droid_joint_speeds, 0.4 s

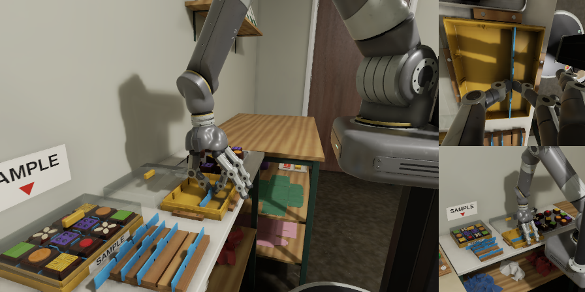R joints -37 35 -31 123 18 44 152, 463 71 37, -12 -2 -99, -99 -2 13, 0, tips 0 -12 175, 30 95 176, 0 8 178, -30 95 176. Torso joints 705. Camera 242 657 336, 31 -91 -28, -95 -32 0

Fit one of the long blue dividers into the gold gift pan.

[0.01, 0.03, 0.02, -0.01, 0.03, -0.02, -0.01, 1.00, 0.000, 0.000, 0.000, 0.000, 0.000, 0.000, 0.000, 0.000, 0.000, 0.000, 0.000, 0.000, 0.000]
